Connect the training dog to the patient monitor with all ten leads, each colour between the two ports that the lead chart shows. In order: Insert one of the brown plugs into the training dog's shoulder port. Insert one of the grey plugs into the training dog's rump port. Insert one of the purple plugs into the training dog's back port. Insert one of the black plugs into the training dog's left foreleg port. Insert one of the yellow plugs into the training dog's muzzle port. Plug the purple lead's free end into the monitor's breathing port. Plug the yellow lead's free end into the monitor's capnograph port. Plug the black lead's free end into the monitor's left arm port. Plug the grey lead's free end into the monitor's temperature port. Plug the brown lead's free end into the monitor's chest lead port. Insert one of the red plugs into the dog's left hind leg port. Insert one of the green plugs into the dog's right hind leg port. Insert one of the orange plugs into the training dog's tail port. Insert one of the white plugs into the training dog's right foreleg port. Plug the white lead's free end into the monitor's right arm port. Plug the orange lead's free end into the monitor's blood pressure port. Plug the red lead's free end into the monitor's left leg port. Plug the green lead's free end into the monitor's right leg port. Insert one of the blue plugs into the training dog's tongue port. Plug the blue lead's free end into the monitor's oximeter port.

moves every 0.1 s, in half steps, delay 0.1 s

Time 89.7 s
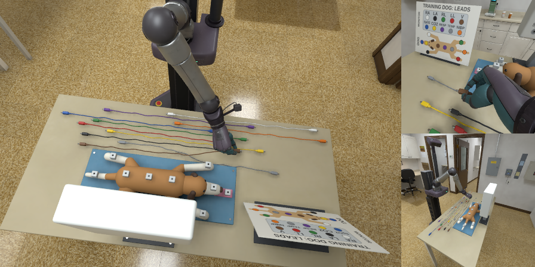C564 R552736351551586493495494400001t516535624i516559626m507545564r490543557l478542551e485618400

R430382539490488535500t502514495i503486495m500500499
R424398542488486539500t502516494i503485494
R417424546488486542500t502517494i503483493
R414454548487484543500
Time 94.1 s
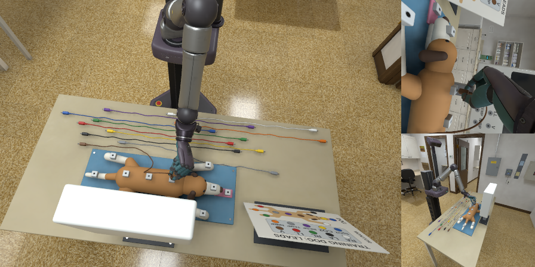C564 R492727317439559447562493422000t516537624i516558625m506545563r489543556l478542551e512617404

R494508506t505534483
R491514509
R489518512
R486520513
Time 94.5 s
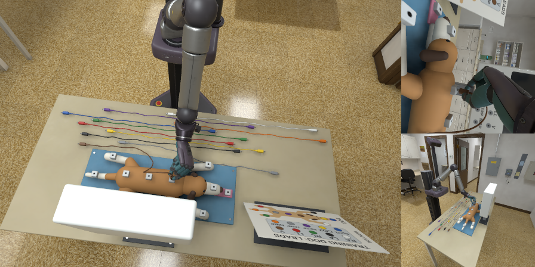C564 R492727317439558446562492422000t516537624i516558625m506545563r489543556l478542551e511618404

R487520511
R488522509
R492522507
R495520502t504532483
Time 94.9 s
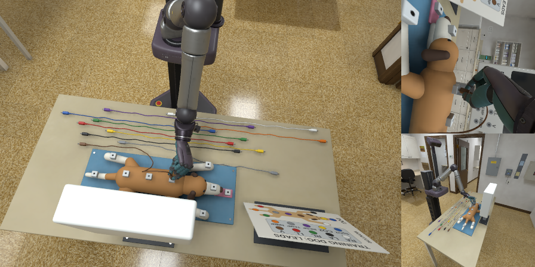C564 R492728318440558445562491422000t514539623i516560626m506545563r489543556l478542551e511618403

R497520501
R498518499
hold
hold
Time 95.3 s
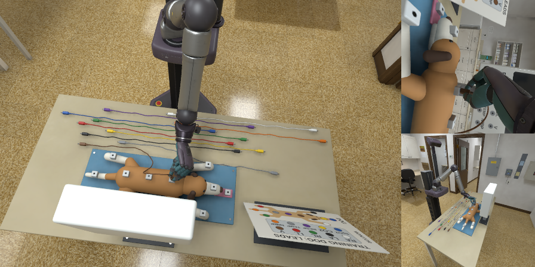C564 R492729317439558446562492422000t513539623i516559626m506545563r489543556l478542551e512619403

hold
R494504503
R495500502
R496496503
R497492501
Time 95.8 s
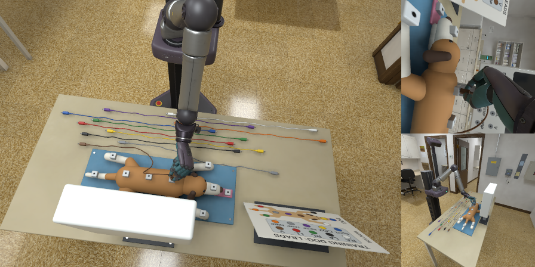C564 R492729317439559446562493422000t513538623i516559626m506545563r489543556l478542551e512619403

R496492503
Rt506530485i507468483m500500499r500501499
Rt504525489i505472487
Rt505528487i506469485
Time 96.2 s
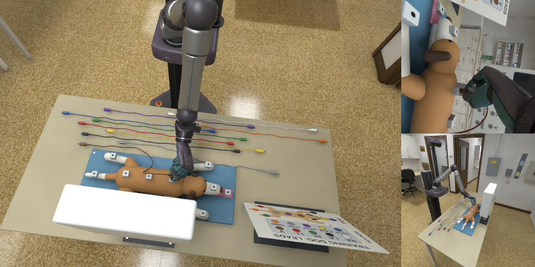C564 R492729317439559447562493422000t515538624i516559626m506545562r490543556l478542551e512618404

R499494502t505531484i507466482
Rt504533483i506465481
Rt502518493i503481492
Rt500500501i501500500
Rt500498500i500502500
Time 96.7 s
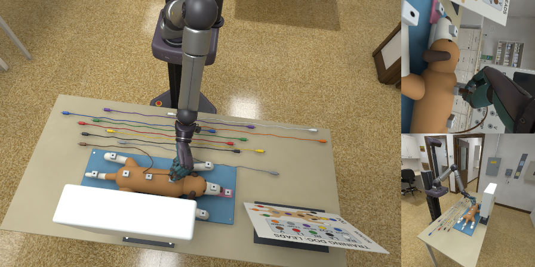C564 R492729317439559447562493422000t515538624i517560626m506545562r490543556l478542551e512618404

Rt500496500i499504500
Rt500492499i499507499m500500502r500499502l500499501
Rt500492500i499506500m500497504r501496504l500500503
Ri499502500m500499506r500499505l500499503
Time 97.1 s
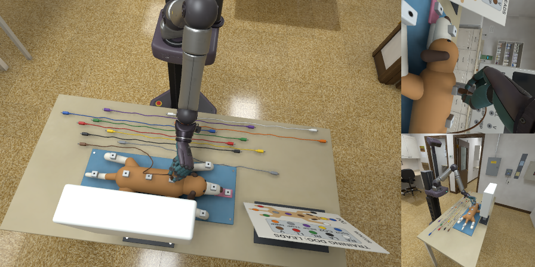C564 R492728317439559447562493422009t515531624i516565625m506545563r490543557l478541551e512618404

Rt500498500m500500506r500499503l501498506
R504496509m500502505r500501505
R517488519m500500505l500500503
R530478528m500499504l500500502
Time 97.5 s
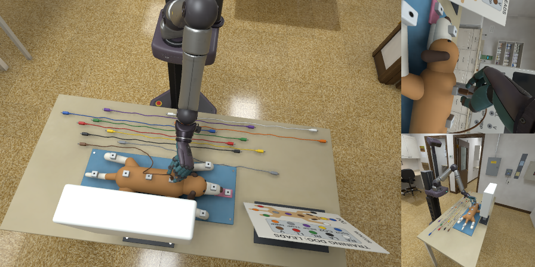C564 R493728317439559447562493422012t515528624i515566626m506544570r490541563l478539558e512617405

R541470534m500499503r500500502
R551458540501502498500
R565444548501502494500r500499501
R579448546503506486500r500499501l501500501
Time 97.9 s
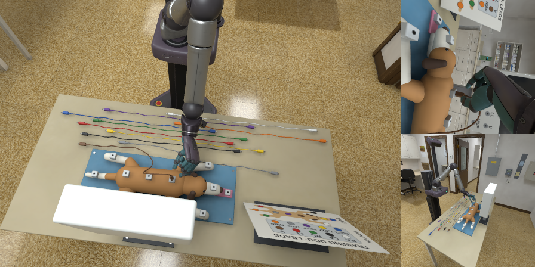C564 R500723323439559447562493422012t515528624i515566626m506543574r490541565l478539559e517611412

R585468536507510474500
R587494521511514463500e511484526
R585510511513518457500e504494509
R583518507512518454500e503502499
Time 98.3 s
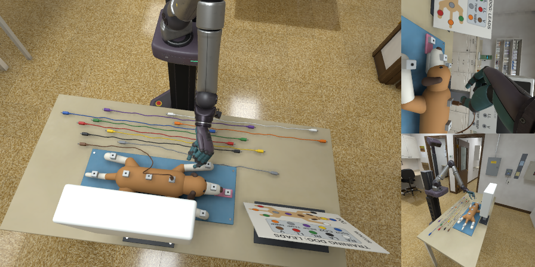C564 R514719328446570453555487418012t515528624i515566626m506543574r490540566l479539560e519607418

R581518506512518454500e503506495
R580520508512518454500
R579520505513518452500
R579522505513518452500
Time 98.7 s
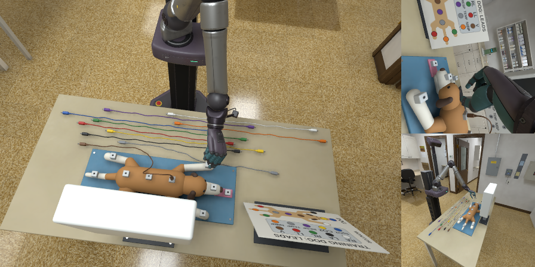C564 R529723329462585463542481411012t515528624i515566626m506543574r490540566l479539560e520608417

R578522504512518454500
R578522507512518454500
R578522507512516454500
R578522507513516452500
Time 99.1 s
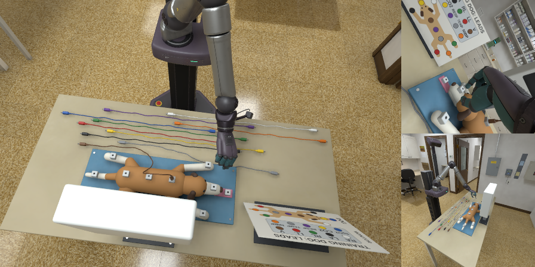C564 R543727330483595473527478406012t515528624i515566626m506543574r490540566l479539560e520611414

R577524506513518452500
R578524507512518454500
R578524507514518455500
R578524507512516454500
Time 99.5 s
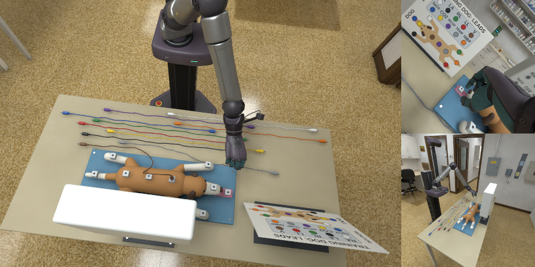C564 R557732331507598480512480403012t515528624i515566626m506543574r490540566l479539560e518615409

R577524506513518452500
R577526506513518452500
R577526506513518452500
R578526509512518454500
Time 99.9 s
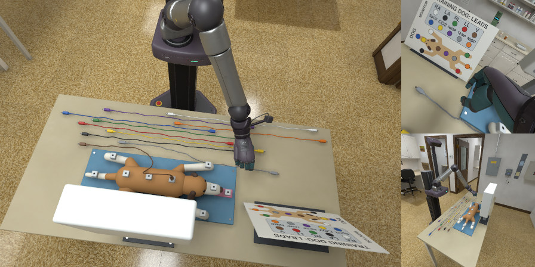C564 R571736332530594486497486401012t515528624i515566626m506543574r490540566l479539560e514622401

R578526509512518454500
R578540509511516456500
R573562504511514460500
R563580503508510470500
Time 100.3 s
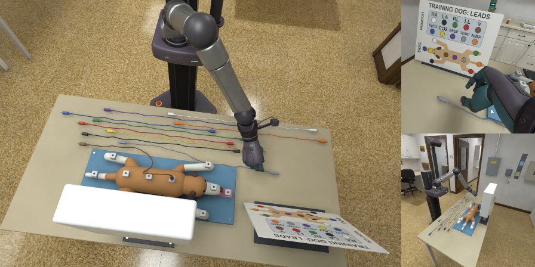C564 R585742334552585488485495401012t515528624i515566626m506543574r490540566l479539560e512634392

R544586499
R527572501
R512544502
hold
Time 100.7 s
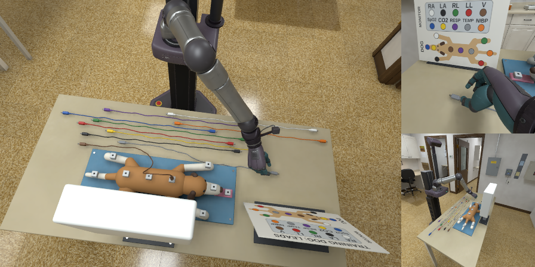C564 R593755333560579488481500402012t515528624i515566626m506543574r490540566l479539560e513648387

hold
hold
hold
R503504506501506498500
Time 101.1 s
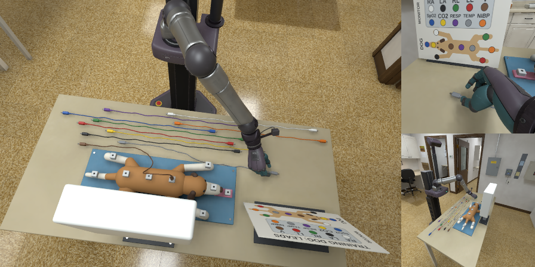C564 R594756333560579488481500402012t515528624i515566626m506543574r490540566l479539560e513649387

R509510509501508498500
R514516508
R517520503500504500500
R519522499
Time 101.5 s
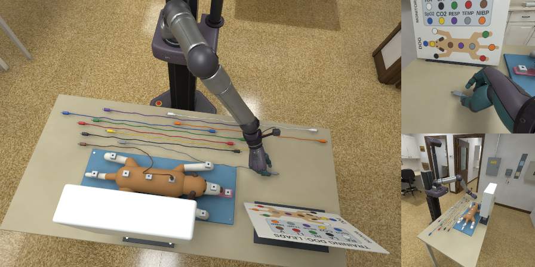C564 R596758334560579487478500403012t515528624i515566626m506543574r490540566l479539560e516651387

R518524496e518534496
R517524498
R517522498
R512516500
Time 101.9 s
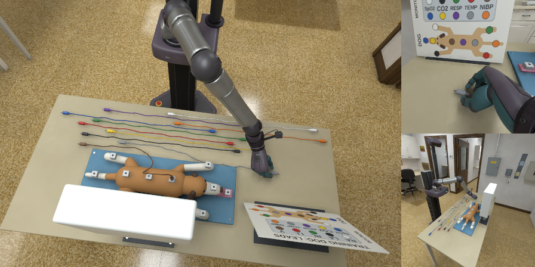C564 R599763333560579486477500403012t515528624i515566626m506543574r490540566l479539560e519656387

hold
hold
Rt499500501i499500500
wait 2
Rt499505500i500495500
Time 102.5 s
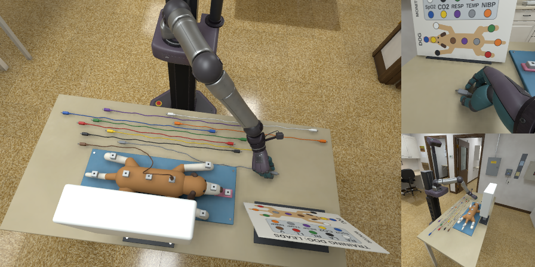C564 R600763333560579486477500403011t516528625i515565625m506543574r490540566l479539560e520657387

hold
Rt499506500i500494500
Rt499505500i501494500
Rt499505500i501494500
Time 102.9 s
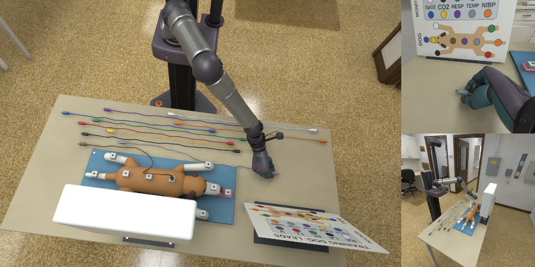C564 R600763333560579486477500403004t516533625i516560626m506543574r490540566l479539560e520657387

Rt499506499i501493499
Rt499505498
Rt499511496i501488496m500500498r500500498l500500498
Rt500517494i502482493m500500497r500500497
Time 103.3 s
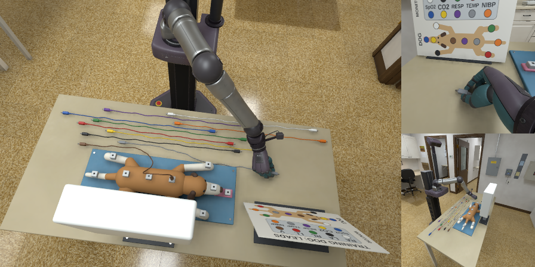C564 R600763333560579486477500403001t516535625i516558626m506543574r490540566l479539559e520657387

Rt501518493i503482492m500500497l501500497
Rt501519493i503481492m500500497r500500497
Rm500500497r500500497l501500498
Rt501518494m500500497r500500497l500500498
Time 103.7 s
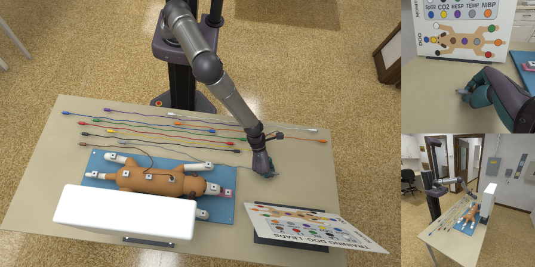C564 R600763333560579486477500403000t516535624i516558626m506544569r490540561l479539556e520657387

hold
R497496505m500500497r500500497l500500498
R498486503
R498468503m500500497r500501497l500501498
R497444501t500513496i502487496m500500497l500501498
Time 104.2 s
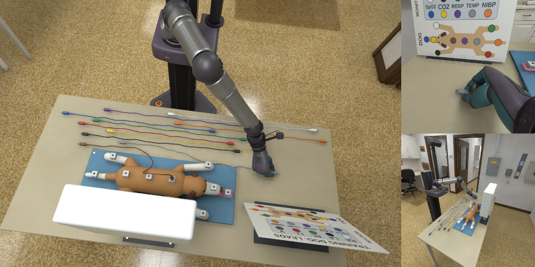C564 R600761333560579486477500403000t516535624i516558626m506544565r491540558l479540553e520655387

R486422504499500502500t500509497i502491497
R468402505498498508500m500501498r499501499l500501499
R444390506497494514500r499502499
R421390506494492519500t501510497i501490497
